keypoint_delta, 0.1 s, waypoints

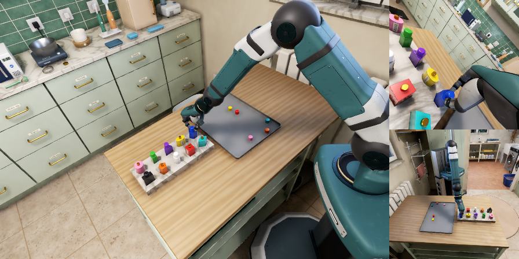R -75 705 700, 2 100 3, -82 0 57, 9, tips 15 29 124, 16 61 126, 6 45 63. Base. Camera 1550, -6 72 70, 100 9 0

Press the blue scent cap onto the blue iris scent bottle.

R508496508512500491488500508t500490500i499512500m500497504 B500500500
